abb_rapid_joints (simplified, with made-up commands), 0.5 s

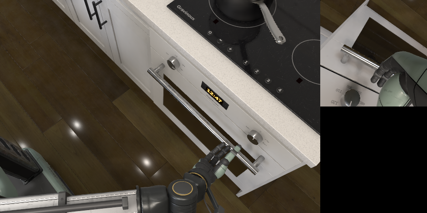R joints -54 85 123 133 -130 48 -55, 434 738 823, 0 100 7, -14 7 -99, 58, tips 15 10 124, 21 83 126, 4 84 125, -12 84 122. Torso joints 473. Camera 458 442 1634, -30 27 -92, 68 74 0
MoveAbsJ [-53.8,84.6,122.6,133.4,-130.1,47.9,-54.9], v10, fine, tool0;
g_MoveTo 58.0;
Set_thumb [15.4,10.5,124.0];
Set_index [21.1,83.3,125.6];
Set_middle [4.1,83.6,125.2];
Set_ring [-12.4,83.8,121.8];
Set_torso [472.9];

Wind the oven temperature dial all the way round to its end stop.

MoveAbsJ [-53.6,84.7,126.8,137.6,-131.7,46.8,-56.6], v40, fine, tool0;
g_MoveTo 58.3;
Set_thumb [15.5,10.7,124.8];
Set_index [21.1,83.3,125.1];
Set_middle [4.2,83.5,125.5];
Set_ring [-12.4,84.0,121.8];
